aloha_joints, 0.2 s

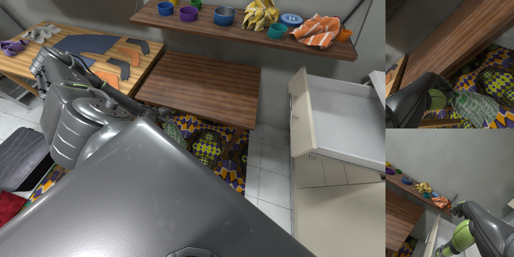R joints 104 55 -52 119 80 -83 49, 439 -160 1333, 36 22 -91, 87 28 41, 90, tips 15 -6 124, 21 99 125, 4 99 125, -13 100 122, -28 98 106. L joints 36 83 -100 114 -11 -44 117, 286 419 745, -1 0 -100, -94 -34 1, 0, tips 21 -54 120, 20 -69 125, 4 -43 122, -13 -54 121, -28 -56 109. Torso joints 468. Base. Head 40 62. Camera 71 43 1418, 36 30 -88, 64 -77 0
[0.635, 1.451, -1.746, 1.995, -0.195, -0.761, 2.045, 0.00, 0.021, -0.054, 0.120, 0.020, -0.069, 0.125, 0.004, -0.043, 0.122, -0.013, -0.054, 0.121, -0.028, -0.056, 0.109, 1.809, 0.964, -0.904, 2.085, 1.393, -1.457, 0.849, 0.94, 0.015, -0.006, 0.124, 0.021, 0.099, 0.125, 0.004, 0.099, 0.125, -0.013, 0.100, 0.122, -0.028, 0.098, 0.106, 0.468, 0.000, 0.000, 0.000, 0.698, 1.080]

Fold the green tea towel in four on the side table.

[0.666, 1.551, -1.715, 2.077, -0.117, -0.733, 1.960, 0.00, 0.019, -0.073, 0.109, 0.020, -0.054, 0.121, 0.005, -0.041, 0.120, -0.013, -0.054, 0.121, -0.027, -0.056, 0.109, 1.809, 0.963, -0.904, 2.084, 1.393, -1.457, 0.849, 0.95, 0.015, -0.007, 0.124, 0.021, 0.099, 0.125, 0.004, 0.100, 0.125, -0.013, 0.099, 0.122, -0.028, 0.099, 0.105, 0.468, 0.000, 0.000, 0.000, 0.700, 1.080]
